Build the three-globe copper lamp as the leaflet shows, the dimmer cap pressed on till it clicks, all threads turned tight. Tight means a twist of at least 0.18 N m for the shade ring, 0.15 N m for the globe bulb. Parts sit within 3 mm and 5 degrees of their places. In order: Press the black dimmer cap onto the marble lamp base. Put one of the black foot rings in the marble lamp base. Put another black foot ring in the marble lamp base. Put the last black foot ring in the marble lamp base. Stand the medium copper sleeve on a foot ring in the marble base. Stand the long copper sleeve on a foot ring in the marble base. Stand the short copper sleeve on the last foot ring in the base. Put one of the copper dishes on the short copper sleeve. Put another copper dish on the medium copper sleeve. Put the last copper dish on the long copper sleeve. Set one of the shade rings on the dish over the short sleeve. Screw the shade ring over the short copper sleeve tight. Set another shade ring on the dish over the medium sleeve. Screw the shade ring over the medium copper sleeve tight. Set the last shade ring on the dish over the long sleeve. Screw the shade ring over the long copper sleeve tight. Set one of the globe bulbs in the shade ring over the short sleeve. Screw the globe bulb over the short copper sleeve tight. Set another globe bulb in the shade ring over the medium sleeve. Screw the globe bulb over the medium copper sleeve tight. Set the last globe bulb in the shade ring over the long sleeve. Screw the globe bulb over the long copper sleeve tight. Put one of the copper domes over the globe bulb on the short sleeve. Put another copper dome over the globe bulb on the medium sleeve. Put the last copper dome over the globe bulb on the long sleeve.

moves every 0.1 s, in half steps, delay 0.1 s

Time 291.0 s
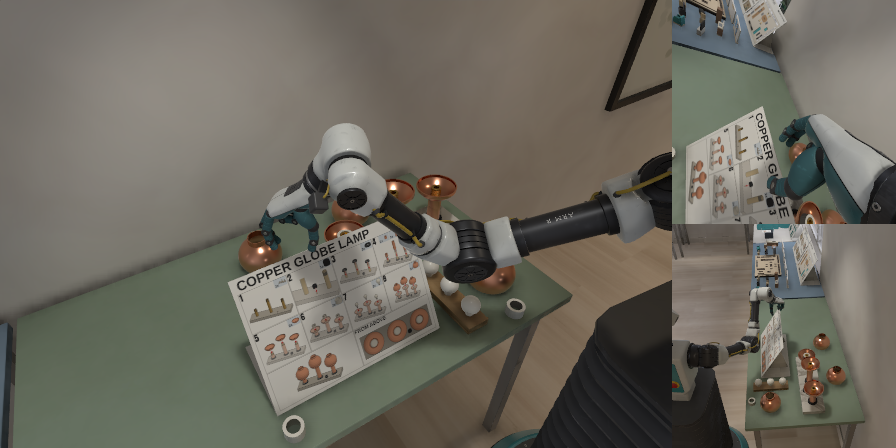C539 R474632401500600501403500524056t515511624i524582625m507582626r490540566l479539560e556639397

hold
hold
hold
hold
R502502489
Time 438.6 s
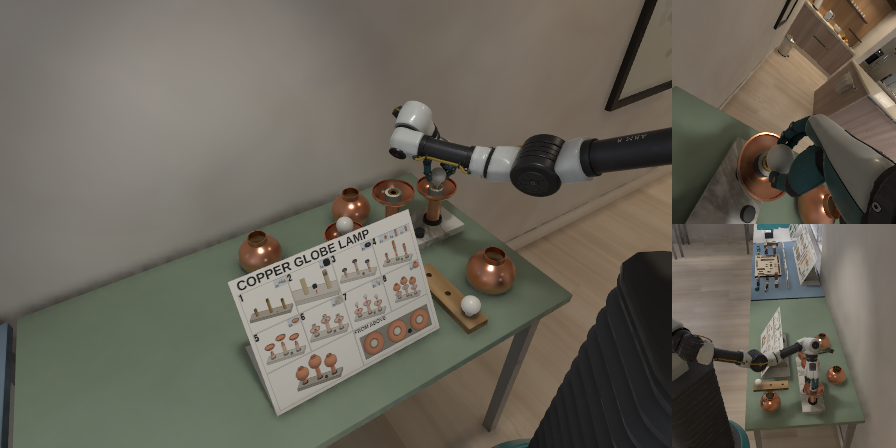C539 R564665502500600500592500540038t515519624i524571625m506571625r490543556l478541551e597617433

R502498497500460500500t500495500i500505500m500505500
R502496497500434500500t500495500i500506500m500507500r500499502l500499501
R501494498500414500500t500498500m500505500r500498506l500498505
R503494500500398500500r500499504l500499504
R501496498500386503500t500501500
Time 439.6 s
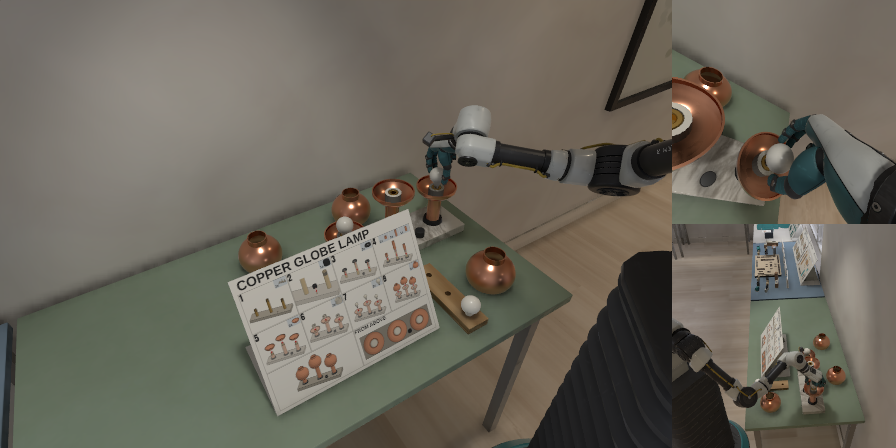C539 R564665502501600500462500592049t515514624i524579625m506579625r490541563l479540557e643629443

R498492496498398503500r500500502l500500502
R498492499499416504500
R497494500499424504500r500499501
R499494502499426502500r500499501l501499500
R499494502499430502500
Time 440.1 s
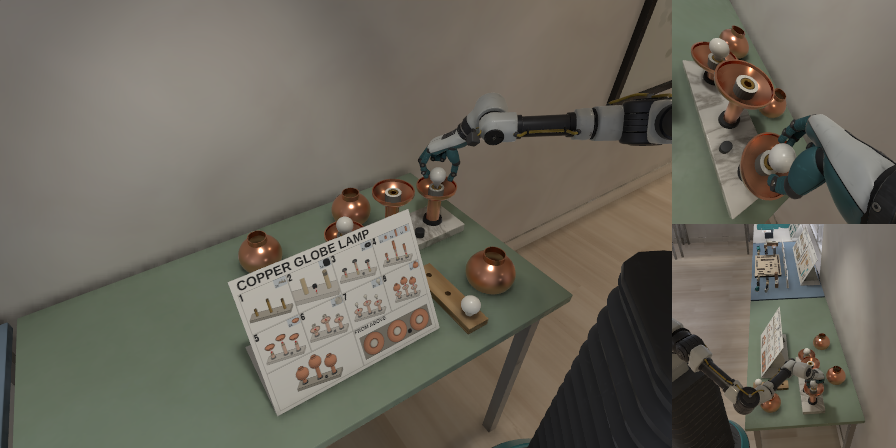C539 R564665501500600500407500536049t515514624i524579625m506579625r490541566l478540559e659608457

R500494500500432500500
R501494498500430500500
R500494497500424500500
R500496497499420502500
R499496494499422502500t500505500i499495500m500496500
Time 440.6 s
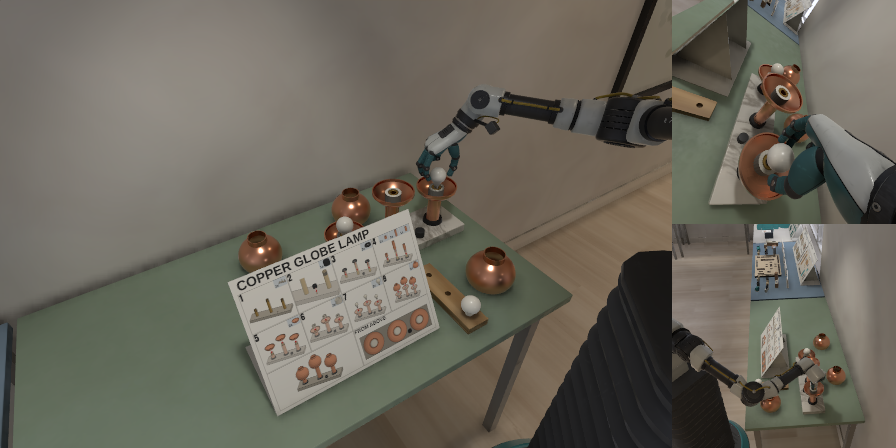C539 R564664502500600500403500476049t515514624i524579625m506579625r490540566l479539559e649608458

R499496494500432500500
R500494493500446500500t500505500m500496500
R500496493501472498500t499500500i500496500m500496500
R504496495501496498500m500496500
R504496498503522500500t499500500i500496501m500496501
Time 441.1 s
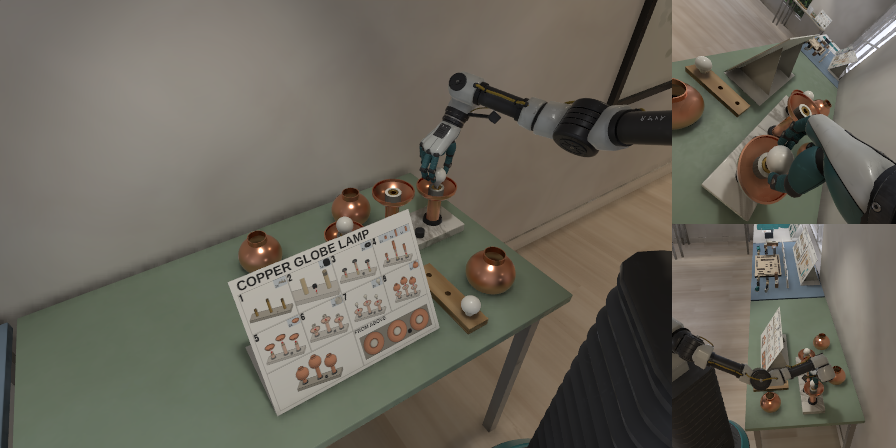C539 R563664502500600499422499437042t516516625i523572625m506573625r490540566l479539559e626609455

R506496499503544500500i500496501m500496501
R506496499501564498500t500502500i500499500m500499500
R506496499500576500500t501511499i499496499m500496498r500500499
R504498501500580500500t502519497i499493498m500492497r500500497l500500498
R503498500500578500500t502522495i499489497m499488496l501500497
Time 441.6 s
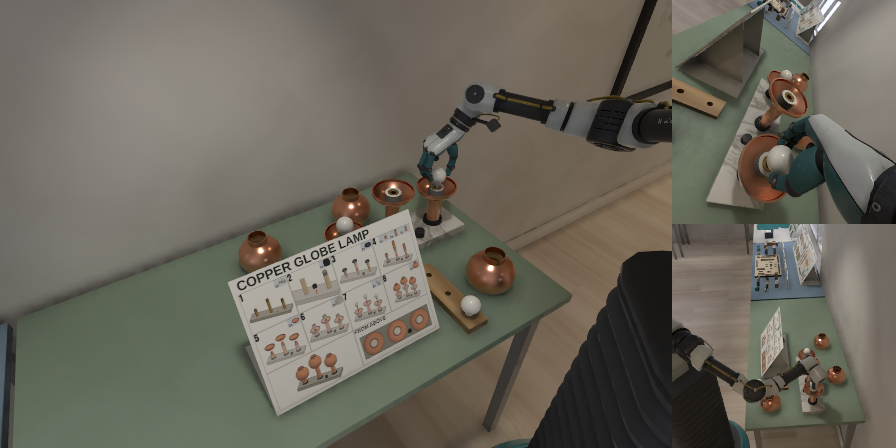C539 R564664502500600500403500478039t515518625i524572626m507573626r490540565l479539559e644609457

R501496498500574500500i499488497r500500497
R501496498502572501500t502521495i498486496m499485495r500500497l501501497
R501496498502572501500r500500497
R501496498503574500500i498487497r500500497l500500498
R503496500501576498500m500486496r500501497l500500498
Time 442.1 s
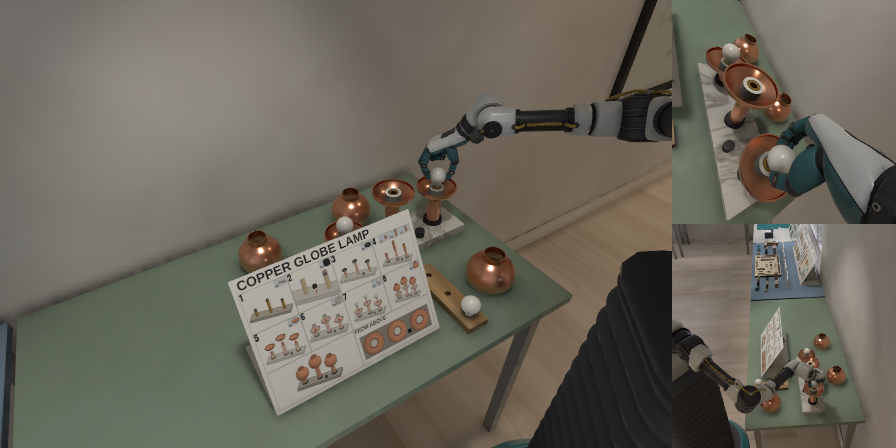C539 R563664502500600499408500538036t515520624i524571625m506572625r490540561l479540555e658606458

R503496500500580500500
R503496500501596498500
R503496500501614498500r500501498l500501498
R504496498501628498500
R504496498501630498500
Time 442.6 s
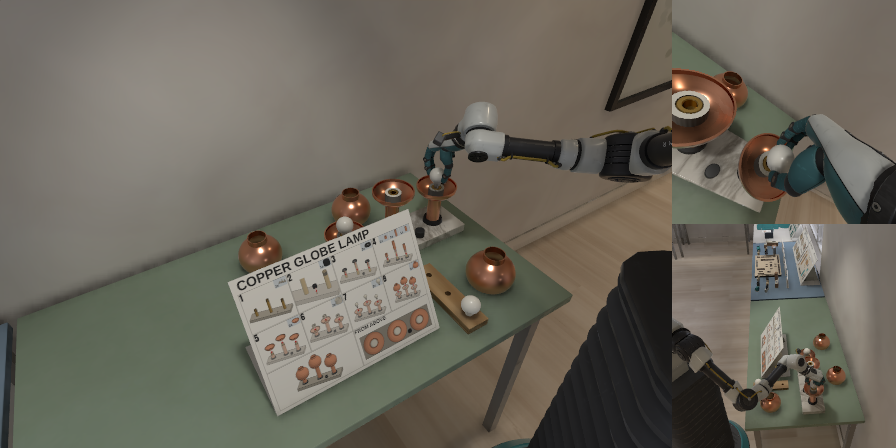C539 R564664502499600499463501593037t516519624i524571625m506571626r490541557l479540552e650624448

R505496496502632497500t500522495m500487496r499501499l500501499
R504496495501628496500
R504496495501620496500
R504496495500610497500
R504494495501596498500
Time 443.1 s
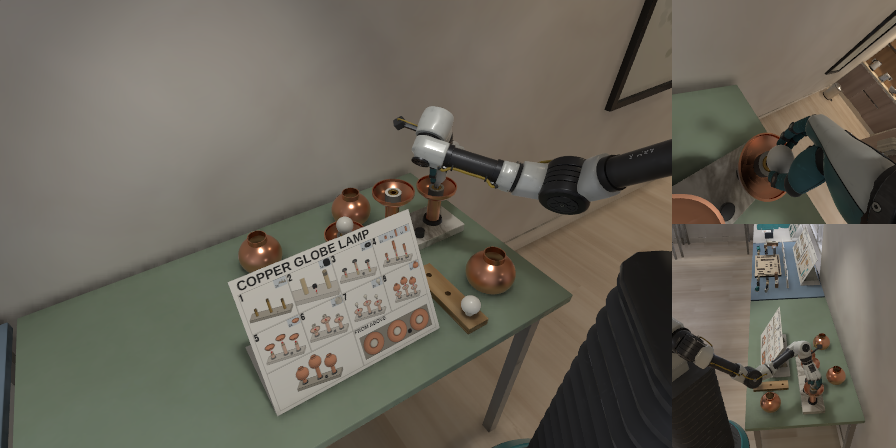C539 R564665502499600499563501577037t516519624i524570625m507571626r490542556l478541551e615630433

R505494494501576498500
R505494494501552498500t500514498i499493499m499492498
Rt500502500i500499500m500498500
R504494495500498500500t500498500i500502500m500502500
R504496495500474500500t500496500i500503500m500504500
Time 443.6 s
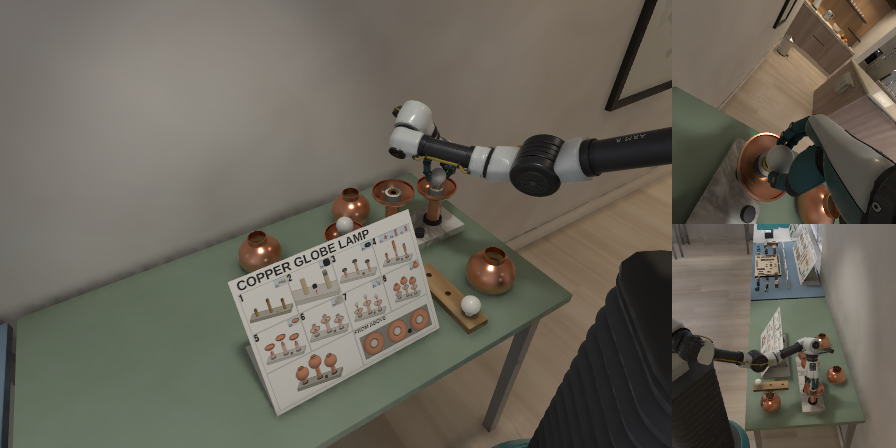C539 R564664502500600500592500540039t516518625i524571626m507572626r490542556l478541551e597617433

R502496497500450500500t499494499i499507499m500507499r500499501l500499501
R503496500500426500500t499496499i499507499m500507499r500497503l501498503
R502496501500410500500t499500500i499505500m500504500r500499506l501498505
R502498501499394502500i500501500m500501500r500500505
R501498498499382502500m500499500r500500503
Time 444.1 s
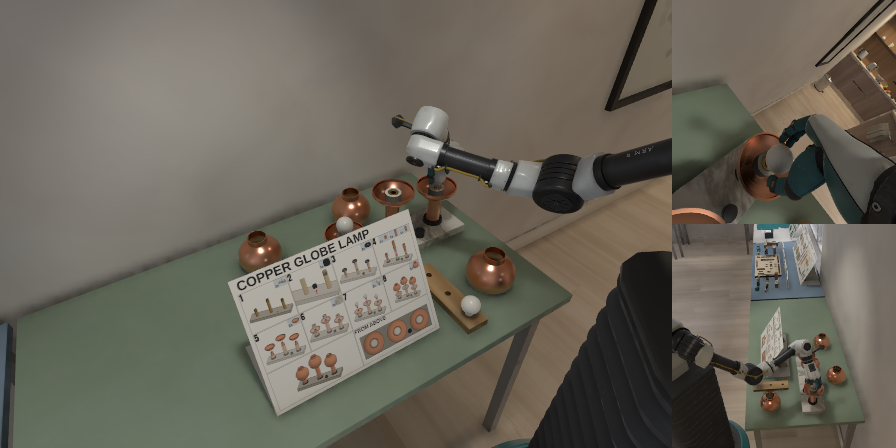C539 R564664502500600500558500582052t516513624i523580625m507580626r490540561l479539555e611628433

R501496498500374503500r500500502l500500503
R501496498500372503500r500500502
R500496497500370503500r500500502l500500503
R499496494499372502500r500500502
R499494494499386502500r500500502
